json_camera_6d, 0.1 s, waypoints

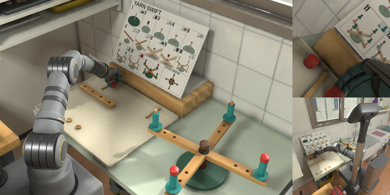R -146 -63 1655, 10 72 69, 66 -56 49, 19, tips 13 23 104, 18 56 105, 4 54 105. Base. Camera 991, 0 -79 -61
{"arm": {"position": [-0.146, -0.063, 1.655], "rotation": [-0.742, -0.410, 0.531, 0.664, -0.561, 0.494], "gripper": 0.019, "thumb": [0.013, 0.023, 0.104], "index": [0.018, 0.056, 0.105], "middle": [0.004, 0.054, 0.105]}, "base": [0.000, 0.000, 0.000]}

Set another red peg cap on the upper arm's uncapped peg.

{"arm": {"position": [-0.097, -0.079, 1.599], "rotation": [-0.736, -0.412, 0.536, 0.670, -0.550, 0.498], "gripper": 0.004, "thumb": [0.014, 0.035, 0.101], "index": [0.017, 0.047, 0.103], "middle": [0.004, 0.049, 0.103]}, "base": [0.000, 0.000, -0.001]}
